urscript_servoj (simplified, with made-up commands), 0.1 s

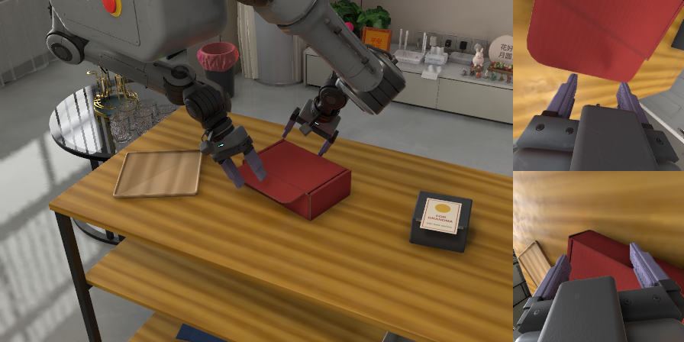R joints 39 16 -68 64 -51 -16 88, 459 19 97, 2 50 -87, 38 -81 -46, 94. L joints 6 35 -67 108 -23 -41 112, 238 -1 105, 16 -50 -85, 23 -82 53, 64. Torso joints 646. Base. Camera -628 -902 933, 59 60 -54, 69 -72 -4
right: servoj([0.6811, 0.2812, -1.1846, 1.1148, -0.8844, -0.2848, 1.5430])
right: rq_move(0)
left: servoj([0.1115, 0.6176, -1.1732, 1.8775, -0.4001, -0.7132, 1.9587])
left: rq_move(83)
set_torso([0.646])
set_base([0.000, 0.000, 0.0000])

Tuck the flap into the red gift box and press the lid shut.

left: servoj([0.1121, 0.6170, -1.1720, 1.8765, -0.4014, -0.7118, 1.9597])
left: rq_move(84)
